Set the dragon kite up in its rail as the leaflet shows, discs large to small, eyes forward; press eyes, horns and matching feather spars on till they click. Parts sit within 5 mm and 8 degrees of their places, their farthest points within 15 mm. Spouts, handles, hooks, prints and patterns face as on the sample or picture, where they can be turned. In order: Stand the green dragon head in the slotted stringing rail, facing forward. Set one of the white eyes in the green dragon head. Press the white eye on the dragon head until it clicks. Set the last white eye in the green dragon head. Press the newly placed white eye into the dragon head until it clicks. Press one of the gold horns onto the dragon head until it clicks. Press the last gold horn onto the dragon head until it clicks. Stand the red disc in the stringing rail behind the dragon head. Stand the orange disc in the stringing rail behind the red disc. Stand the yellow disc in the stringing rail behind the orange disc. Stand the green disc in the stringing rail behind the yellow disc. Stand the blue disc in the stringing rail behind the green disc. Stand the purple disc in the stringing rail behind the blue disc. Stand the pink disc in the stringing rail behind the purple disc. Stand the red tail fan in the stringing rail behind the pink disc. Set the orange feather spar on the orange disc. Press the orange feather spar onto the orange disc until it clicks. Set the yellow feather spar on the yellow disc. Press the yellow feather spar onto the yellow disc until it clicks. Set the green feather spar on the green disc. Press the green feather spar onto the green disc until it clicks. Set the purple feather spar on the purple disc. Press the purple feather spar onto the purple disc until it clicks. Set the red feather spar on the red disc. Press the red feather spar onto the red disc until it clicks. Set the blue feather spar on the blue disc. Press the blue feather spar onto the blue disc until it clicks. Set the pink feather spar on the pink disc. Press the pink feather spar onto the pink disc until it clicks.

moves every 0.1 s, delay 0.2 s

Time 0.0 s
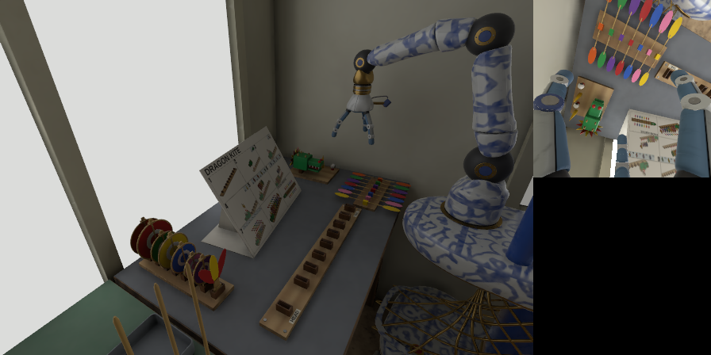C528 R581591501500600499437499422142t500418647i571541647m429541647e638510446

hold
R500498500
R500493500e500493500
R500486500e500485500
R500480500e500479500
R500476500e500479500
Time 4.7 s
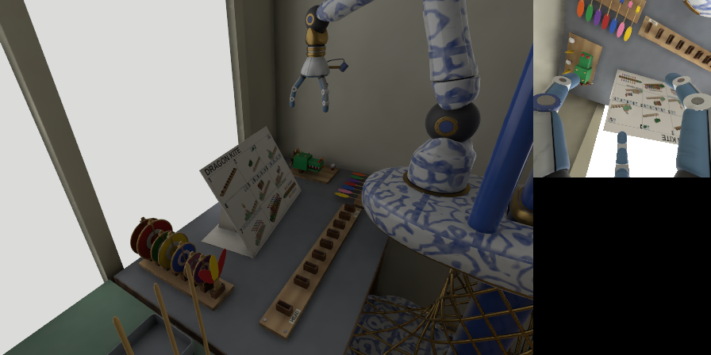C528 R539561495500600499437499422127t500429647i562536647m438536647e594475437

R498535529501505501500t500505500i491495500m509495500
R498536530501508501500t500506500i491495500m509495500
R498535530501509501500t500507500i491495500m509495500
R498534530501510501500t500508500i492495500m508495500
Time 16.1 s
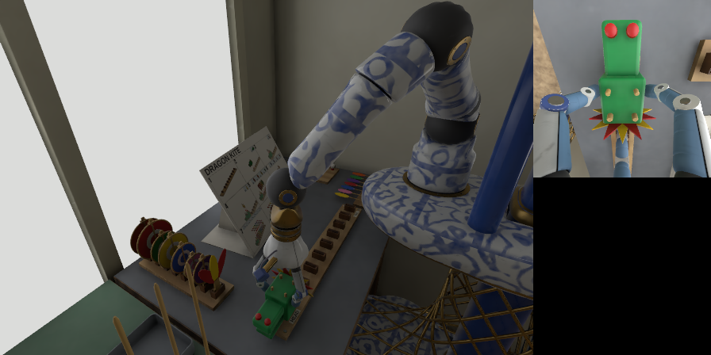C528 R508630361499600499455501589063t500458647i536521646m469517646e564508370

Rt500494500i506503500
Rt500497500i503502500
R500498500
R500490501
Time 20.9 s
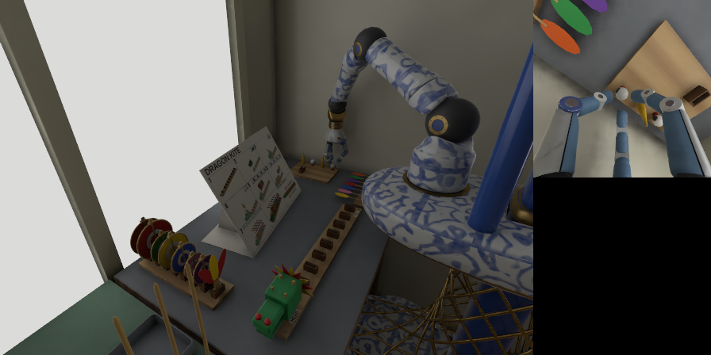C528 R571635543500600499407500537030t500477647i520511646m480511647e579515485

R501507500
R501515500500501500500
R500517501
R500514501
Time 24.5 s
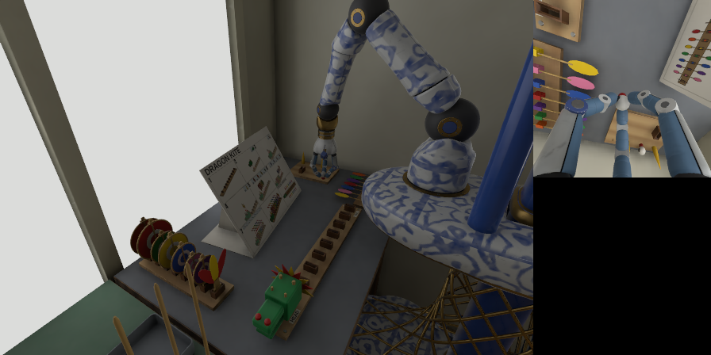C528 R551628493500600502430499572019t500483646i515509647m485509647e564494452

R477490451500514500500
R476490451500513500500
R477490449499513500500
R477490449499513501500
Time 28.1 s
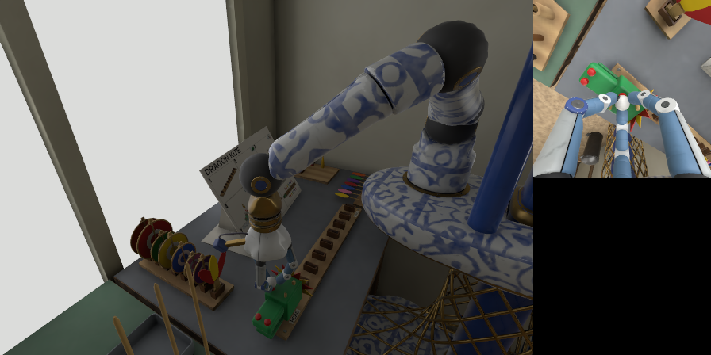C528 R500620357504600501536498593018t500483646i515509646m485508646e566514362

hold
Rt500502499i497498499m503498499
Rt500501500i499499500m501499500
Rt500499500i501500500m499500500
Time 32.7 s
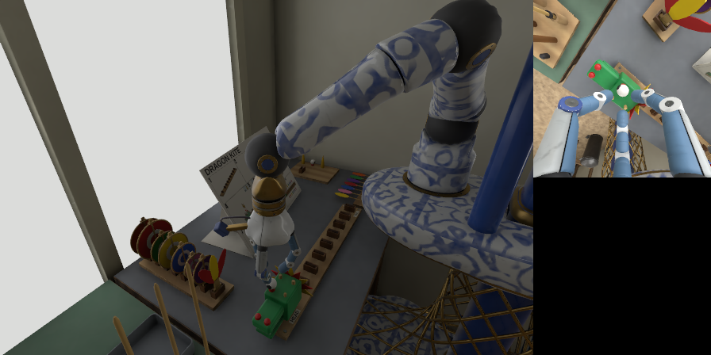C528 R500611357500600499536501593030t500476647i520512647m481512646e570508365

R501500501
R502497506501498500500
R504494512501494500500
R507493524500489500500
R510495536500485500500
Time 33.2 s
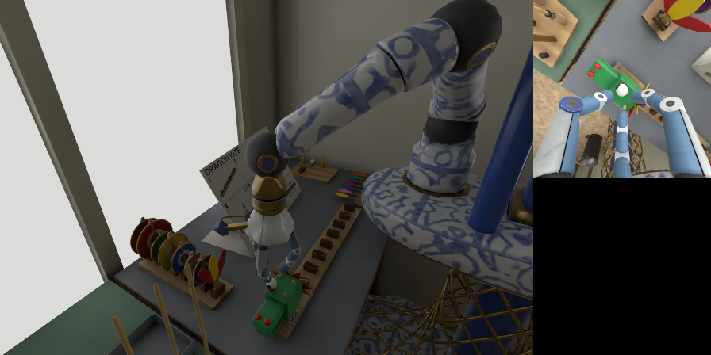C528 R500611358500600500535500594030t500477647i520512646m480511646e570507365

R512497543501482499500
R513499545501481499500
R513500546501481499500e498484521
R513501546501481499500e497486520
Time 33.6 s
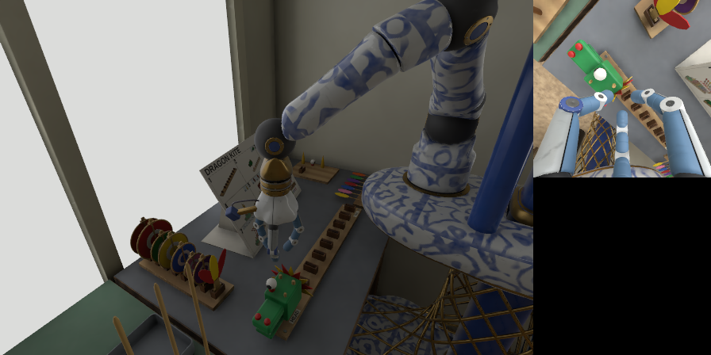C528 R504609372500600500515500599030t500477647i520512646m480511646e571499372

R512503546501481499500e496488523
R512504546501481499500e495490524
R512504547501480499500
R512504546501480499500
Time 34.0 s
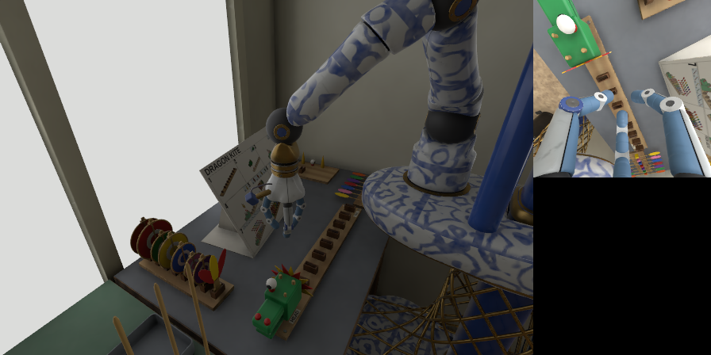C528 R510609391501600501486499599030t500477647i520512646m480511646e570493382

R512505545501481499500
R512505546501481499500
R512505547501481499500
R511505546501481499500
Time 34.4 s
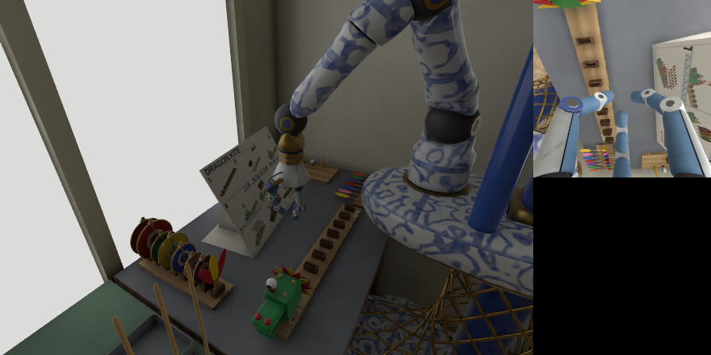C528 R515611411501600502458499591030t500477647i520512646m480511646e567489394

R511506546501480498500
R512506545501480498500
R512506545501481499500
R511506546501481499500
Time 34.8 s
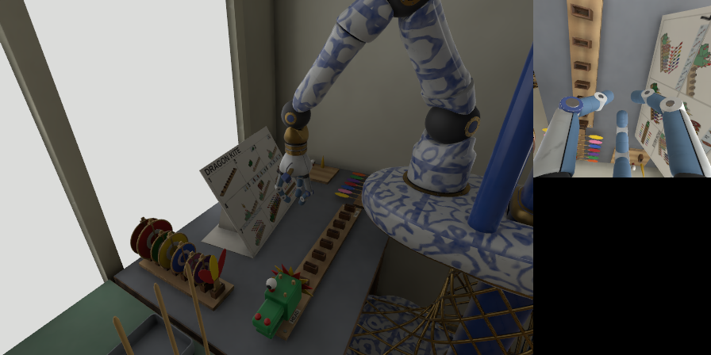C528 R520614431502600503434499575030t500477647i520512646m480511646e564487406

R511506546500481499500
R511506546500481498500
R512506546501480498500
R511507546501480499500e495506527
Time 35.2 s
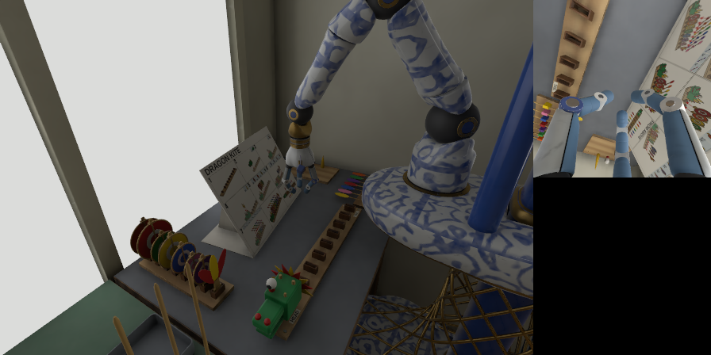C528 R525617450502600504416500554030t500477647i520512646m480511646e562488419

R511507546501481499500e496507529
R511507547501481498500e499508531
R512507546500481498500e500509532
R512506546500481498500e502509532
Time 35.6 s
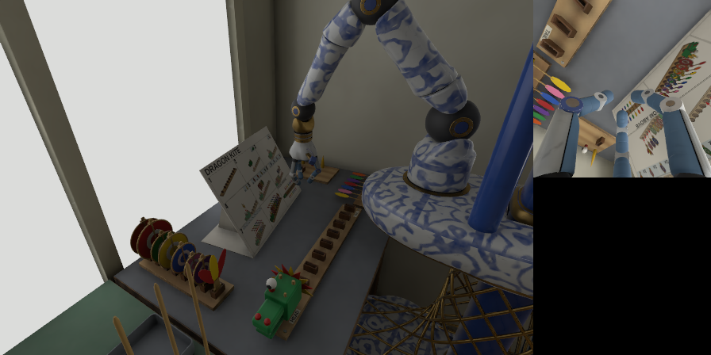C528 R529619470503600505404502527030t500477647i520512646m480511646e560490433

R511506546501481498500
R511507545501480498500
R511507545500481499500
R512506546500481499500
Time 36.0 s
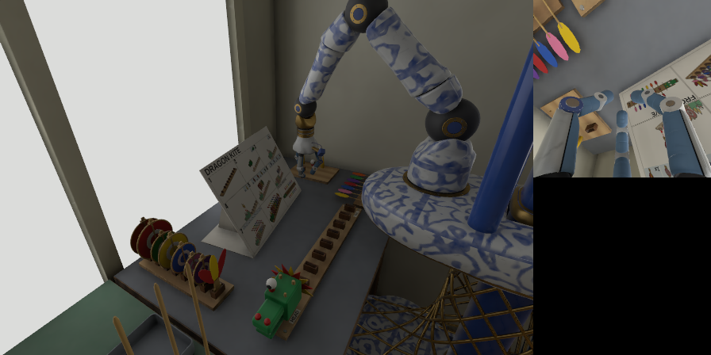C528 R534622490505600506400505499030t500477647i520512646m480511646e561495447

R511506546500481498500
R511507546501481498500
R511507545501481498500
R511506545500481498500
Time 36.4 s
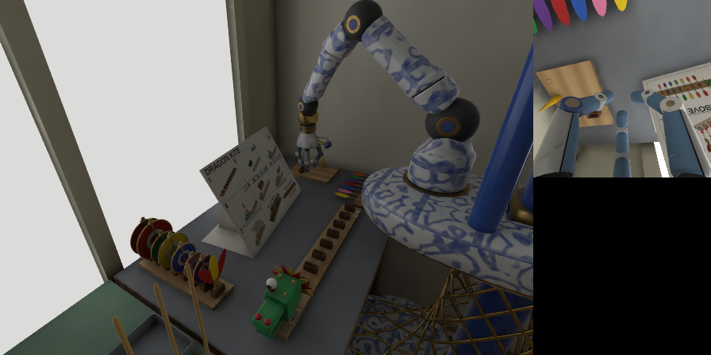C528 R539625510505600506405507470030t500477647i520512646m480511646e564500461

R511506545500481498500
R511507546500481498500
R511507546500481498500
R511507545501481498500e510525525
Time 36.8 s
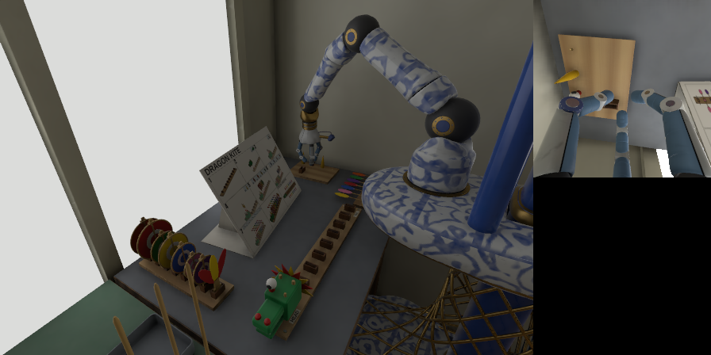C528 R544628529506600507417509444030t500477647i520512646m480511646e568508474

R511508542501482498500e509526522
R509509537500484499500e508526519
R507509527500488499500e506521514
R504508515501493499500e504513508
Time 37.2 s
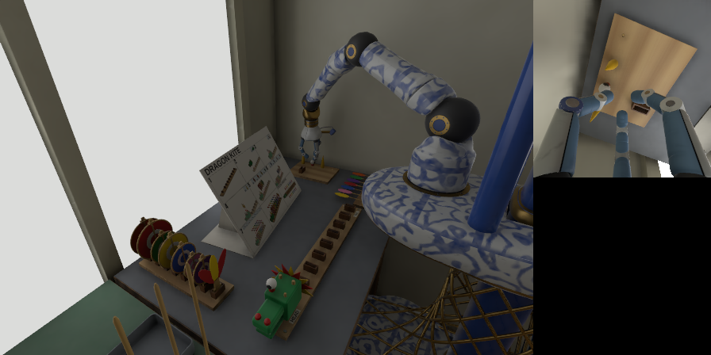C528 R548632548507599509436511424030t500477647i520512646m480511646e573519485

R501505505
R500501501501499500500
hold
hold
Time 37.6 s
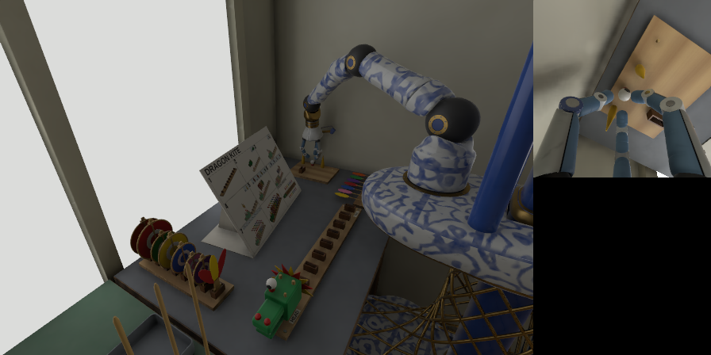C528 R550635556507599510446512417030t500477647i520512646m480511646e575526490

R499507499
R498515499500501501500
R498518499
R500514500
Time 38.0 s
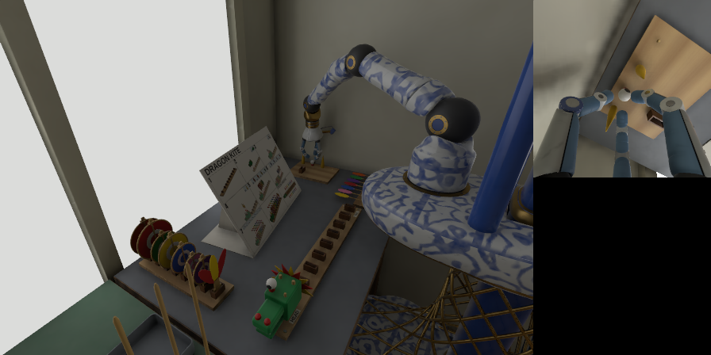C528 R550636556507599510447512416030t500477647i520512646m480511646e575527490

R500508500
hold
R500500500
Rt500503500i499499500m502499500
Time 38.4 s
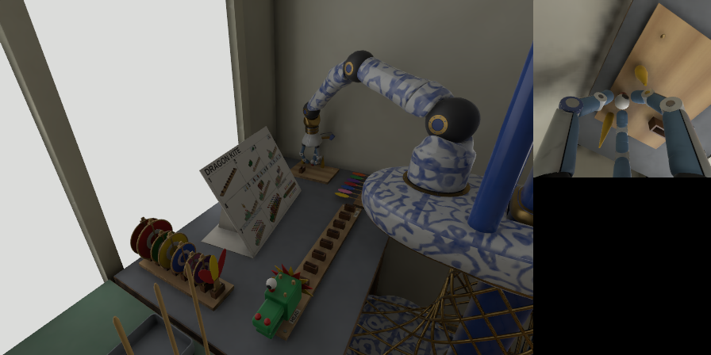C528 R550642556507599510446512417030t500477647i520512646m480511646e574531491

Rt500505500i497498500m504498500
Rt500505500
Rt500505500i497498500m504498500
Rt500505500i497498500m504498500
Rt500503500i496498500m504498500
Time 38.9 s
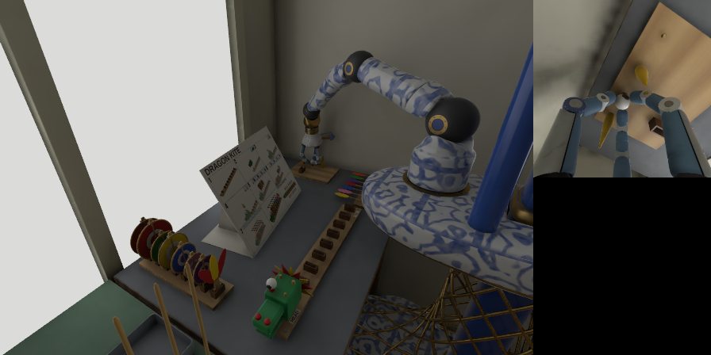C528 R550642556506599510446512417023t500481647i518510646m483510647e574531491

Ri500499500m501500500
Rt500504498i496497498m504497498
hold
Rt500506498i495497498m505497498
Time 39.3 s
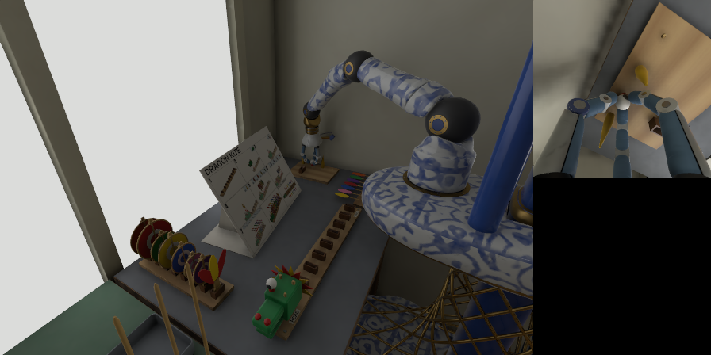C528 R550642556506599510446512417019t500484648i517510647m485509647e574531491

Rt500505498m505497498
hold
hold
R500494499
R500488498
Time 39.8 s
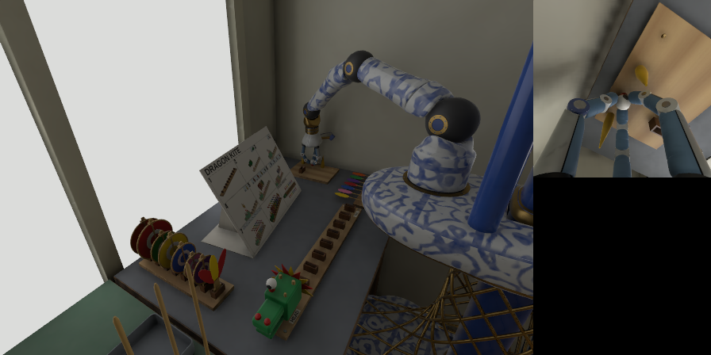C528 R550642556506599510446512417018t500484647i516509647m486509647e574531491

R499487491
R497489481500501500500
R494488467500505500500
R492486455500510500500
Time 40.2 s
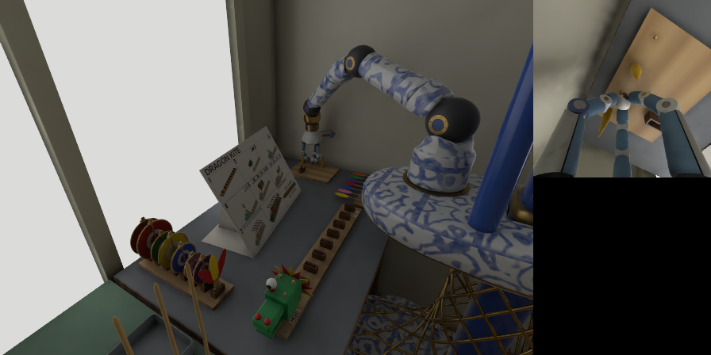C528 R550638553506599510445512417018t500485647i516510647m486509647e575527490

R492486449499512501500
R491486447499512501500
R490487445499513500500
R490487445499513500500
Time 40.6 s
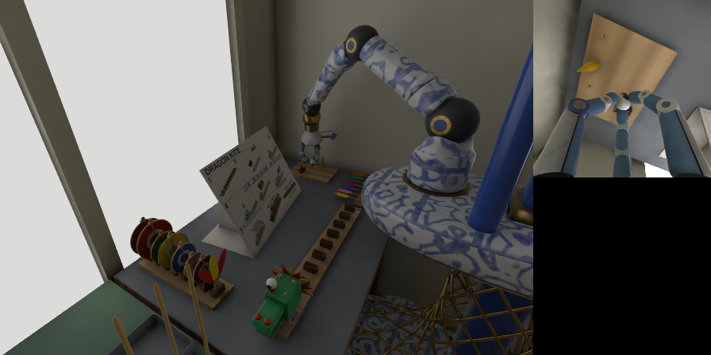C528 R547632534507599509434511425018t500485647i516510647m486509647e571513480

R490488445498513500500e489477465
R490488445498513500500e490479464
R489488445499512500500e492480464
R489488446499512501500e495481465
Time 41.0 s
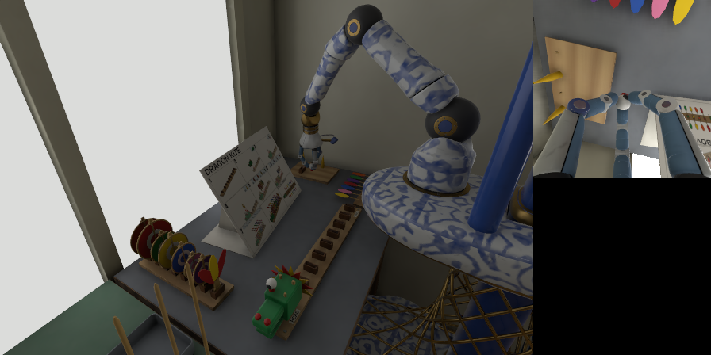C528 R543627511508599507421511439018t500485647i516510647m486509647e566502466

R489489445499513500500
R489489445499513500500
R489489446499512500500
R490490447499512500500
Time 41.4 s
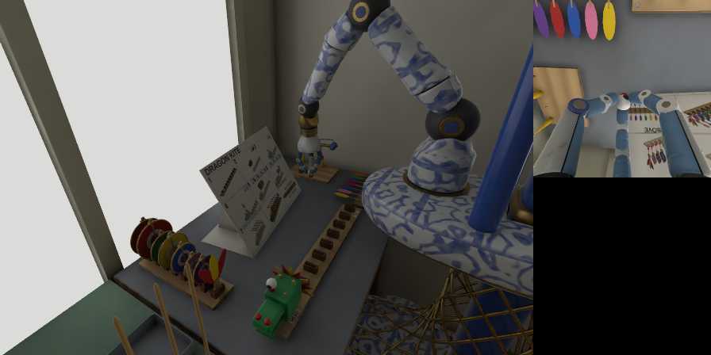C528 R538622487508599506411510455018t500485647i516510647m486509647e563494450

R489490446499512500500
R488490446499512500500
R489490446499512500500
R488490446499513500500
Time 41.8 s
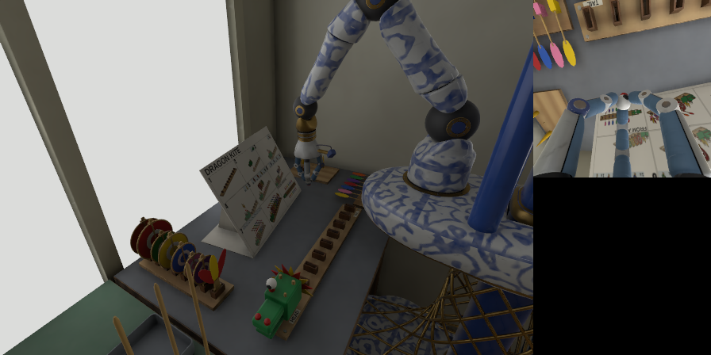C528 R533617464509600504405510471018t500485647i516510647m486509647e564488435

R488490445499513500500
R488491445499513500500i494497497
R488491446499512500500
R488491446499512500500
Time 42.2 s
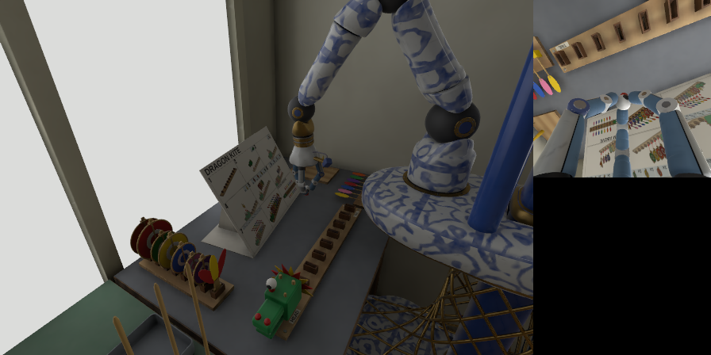C528 R528613441510600502401510490018t500485647i516510647m486509647e566485422

R488492445500513499500e503501472
R487493446500512499500e502503473
R487494447499512500500e501504476
R487494447499513500500
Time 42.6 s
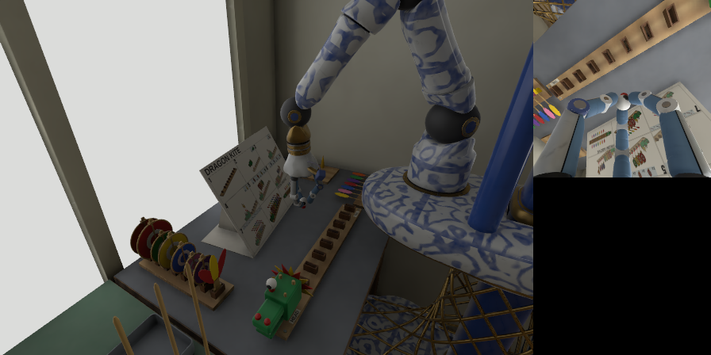C528 R523610417511599501401511508018t500485647i516510646m485509647e568484410

R487494446499512500500
R487495445500512500500
R487497446500513500500
R486499446499513500500
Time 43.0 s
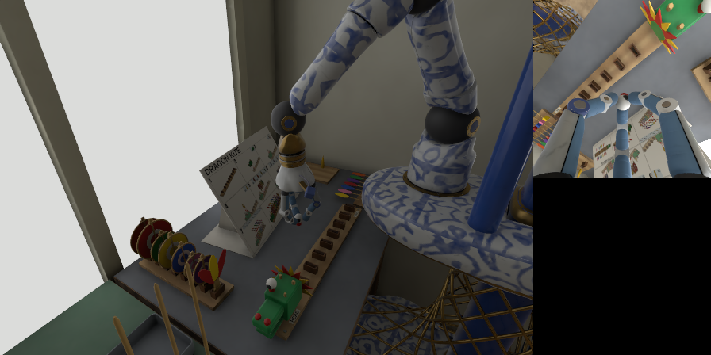C528 R517607394511599499404511526018t500485647i516510646m485509647e568487399

R486501446499512499500
R486503448500512499500
R487508452500511500500
R489512459499509500500
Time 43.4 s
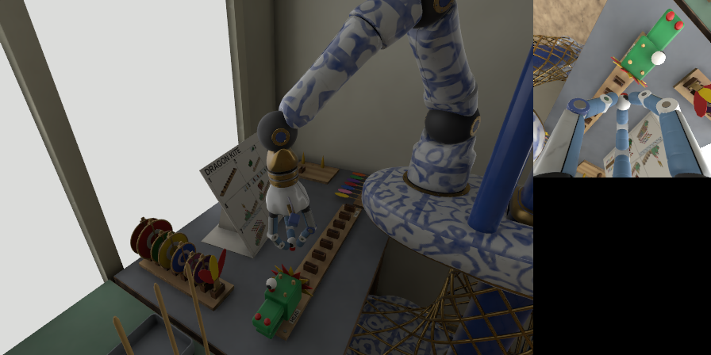C528 R512607370513599497411512544018t500485647i516510646m485509647e566492389

R492514471499506500500
R494514483i496497498m506497497
R497513492
R499512497
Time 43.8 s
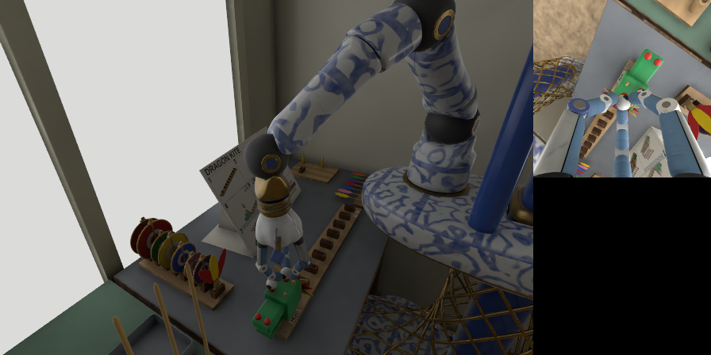C528 R508612354513599496417513554018t500485647i516510646m485509647e562501379

Re500503495
R499502500
hold
hold
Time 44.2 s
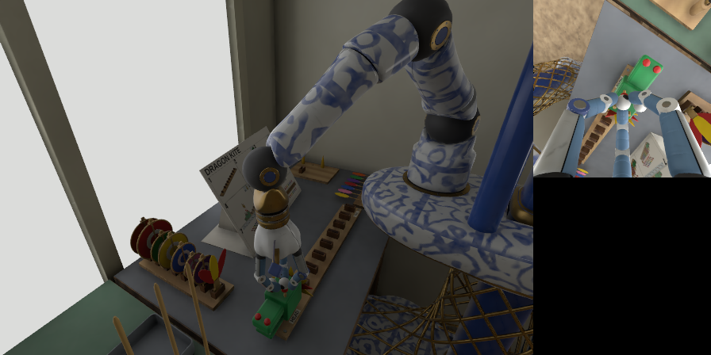C528 R507616353513599496417513554018t500485647i516510646m486509647e560504377

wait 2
R501501500501500501500
R502503501502500501500
R502506501
R501508500
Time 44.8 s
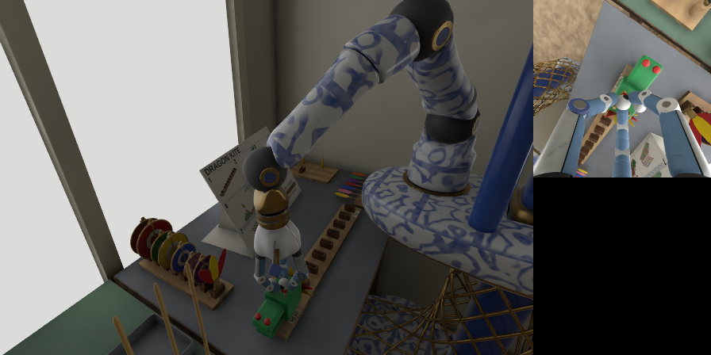C528 R507616353512599496416512554018t500485647i516510646m486509647e561504376

R500509500
R500508500
hold
hold
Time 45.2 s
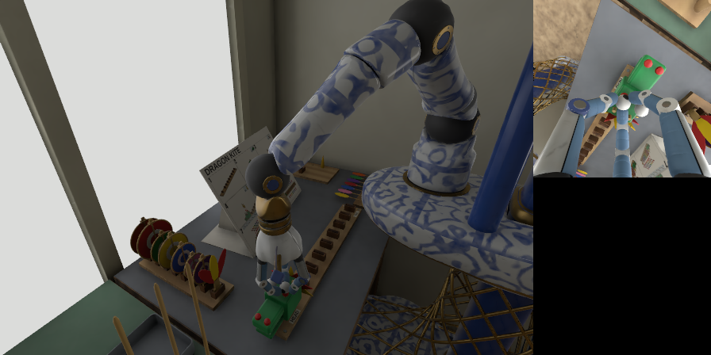C528 R507620353512599498416511554018t500485647i516510646m486509647e560506375

hold
Rt500503499i496498499m504498498
Rt500501500i499499500m501499500
Rt500499500i501500500m499500500
Rt500499500i501501500m499501500
Rt500498500i502501500m498501500
Rt500498500i502502500m498501500
